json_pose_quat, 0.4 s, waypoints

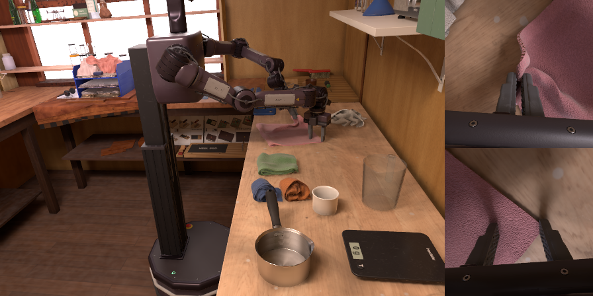R 632 39 897, 3 4 -100, 83 -56 0, 49. L 551 221 941, 47 2 -88, -55 -78 -30, 6. Base. Camera 404 -1392 1514, -13 90 -42, 99 11 -7
{"right": {"position": [0.632, 0.039, 0.897], "rotation": [0.011, -0.883, -0.468, -0.024], "gripper": 0.049}, "left": {"position": [0.551, 0.221, 0.941], "rotation": [0.087, -0.916, 0.319, -0.225], "gripper": 0.006}, "base": [0.000, 0.000, 0.000]}

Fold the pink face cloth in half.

{"right": {"position": [0.632, 0.038, 0.891], "gripper": 0.044}, "left": {"gripper": 0.007}}
